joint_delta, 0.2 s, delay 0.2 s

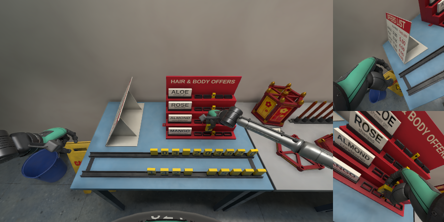R joints 41 49 -65 91 28 -49 54, 528 -230 93, 2 -1 -100, 100 0 2, 7, tips 15 36 124, 24 57 125, 6 58 125, -10 43 56, -22 42 51. L joints 54 102 -87 128 39 -32 56, 346 378 186, 0 0 -100, -100 0 0, 5, tips 15 -39 124, 21 -82 125, 6 -37 72, -10 -40 66, -22 -39 60. Torso joints 427. Base. Head 0 46. Camera 83 0 668, 69 0 -72, 0 -100 0

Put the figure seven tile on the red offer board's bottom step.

R498496500496492497506493t502513496i498492497m500493497r500500500l500500500 L500500500500500500500499t500499499i500500500m500500500r500499499l500500500 B500500500
